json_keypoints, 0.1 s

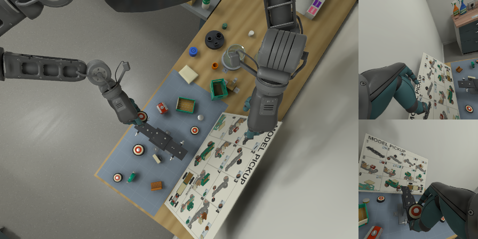R 299 -185 156, 20 25 -95, 97 9 23, 28, tips 15 16 124, 14 74 125, 6 45 63, -10 42 56. L 443 103 406, 0 0 -100, -96 29 0, 35, tips 15 -12 124, 15 -81 125, 7 -44 74, -10 -40 66. Base. Camera 492 -100 1040, -16 5 -99, 28 96 1
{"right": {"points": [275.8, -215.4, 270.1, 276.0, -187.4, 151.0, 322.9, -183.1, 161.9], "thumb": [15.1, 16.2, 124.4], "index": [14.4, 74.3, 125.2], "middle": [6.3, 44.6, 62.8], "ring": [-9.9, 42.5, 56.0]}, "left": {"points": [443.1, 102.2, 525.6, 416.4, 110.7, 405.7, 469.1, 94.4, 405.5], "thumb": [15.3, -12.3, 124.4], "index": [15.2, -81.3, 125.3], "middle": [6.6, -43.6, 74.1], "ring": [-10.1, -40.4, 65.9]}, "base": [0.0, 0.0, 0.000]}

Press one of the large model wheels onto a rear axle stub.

{"right": {"points": [276.9, -172.7, 268.3, 291.5, -159.8, 148.7, 322.9, -154.0, 157.8], "thumb": [15.9, 36.5, 120.6], "index": [17.0, 54.7, 120.5], "middle": [6.3, 44.7, 62.7], "ring": [-9.9, 42.5, 55.9]}, "left": {"points": [442.8, 102.1, 525.2, 416.0, 110.5, 405.3, 469.1, 94.1, 405.1], "thumb": [15.0, -11.9, 124.4], "index": [15.3, -81.1, 125.3], "middle": [6.6, -43.9, 73.3], "ring": [-10.1, -40.4, 65.8]}, "base": [0.1, -0.1, 0.000]}
